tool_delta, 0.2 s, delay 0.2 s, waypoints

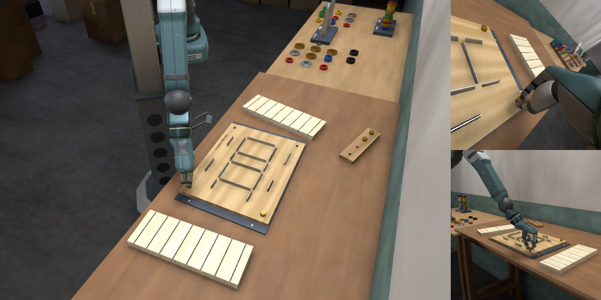R -109 724 675, 0 100 0, 7 0 -100, 3, tips 15 35 124, 16 60 125, 6 46 62. Base. Camera 769, 0 66 75, 100 0 0

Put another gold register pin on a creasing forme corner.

R501501508500500500497t502518494i503483493m500499501 B499500500
